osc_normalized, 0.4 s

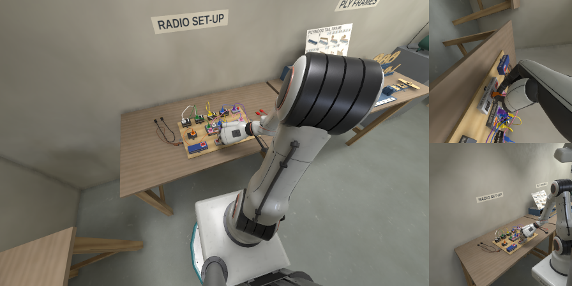R 503 -47 54, 67 6 -74, -10 99 0, 0, tips 21 54 176, 23 82 177, 9 62 94, -14 58 84, -30 58 75. Base. Camera 12 138 715, 57 -14 -81, -25 -97 0

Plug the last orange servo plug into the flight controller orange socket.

[0.001, 0.000, 0.036, 0.000, 0.000, 0.000, 1.00, 0.000, 0.000, 0.000, 0.000, 0.000, 0.000, 0.001, 0.007, -0.025, -0.006, 0.013, -0.019, -0.003, 0.006, -0.015, 0.000, 0.000, 0.000]
